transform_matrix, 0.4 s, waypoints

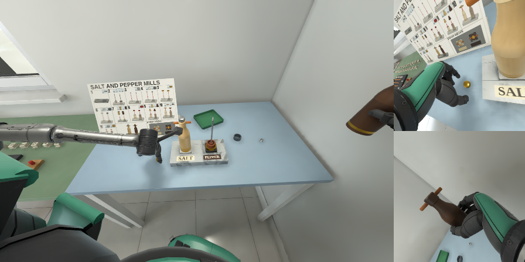R 486 -268 352, 70 70 -14, 71 -70 0, 47, tips 15 14 124, 21 75 125, 4 76 125, -12 75 121, -28 90 109. L 359 327 61, 1 -1 -100, -59 -80 0, 35, tips 15 -12 125, 15 -81 125, 6 -44 74, -10 -41 66, -21 -39 60. Base. Head 21 40. Camera 112 31 532, 66 28 -70, 36 -93 -3
right matrix: 0.097 0.712 0.696 0.486 0.101 -0.703 0.704 -0.268 0.990 0.002 -0.140 0.352; gripper: 0.047; thumb: 0.015 0.014 0.124; index: 0.021 0.075 0.125; middle: 0.004 0.076 0.125; ring: -0.012 0.075 0.121; little: -0.028 0.090 0.109
left matrix: 0.804 -0.594 0.006 0.359 -0.594 -0.804 -0.008 0.327 0.010 0.003 -1.000 0.061; gripper: 0.035; thumb: 0.015 -0.012 0.125; index: 0.015 -0.081 0.125; middle: 0.006 -0.044 0.074; ring: -0.010 -0.041 0.066; little: -0.021 -0.039 0.060
base: 0.000 0.000 0.000
head: 0.373 0.701

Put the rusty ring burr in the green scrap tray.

right matrix: 0.097 0.711 0.696 0.486 0.101 -0.703 0.704 -0.268 0.990 0.002 -0.140 0.352; gripper: 0.032; thumb: 0.015 0.031 0.121; index: 0.021 0.065 0.124; middle: 0.005 0.071 0.124; ring: -0.013 0.072 0.121
left matrix: 0.838 -0.537 0.096 0.331 -0.534 -0.844 -0.055 0.203 0.111 -0.005 -0.994 0.091; ring: -0.010 -0.041 0.065; little: -0.021 -0.039 0.059
head: 0.372 0.701
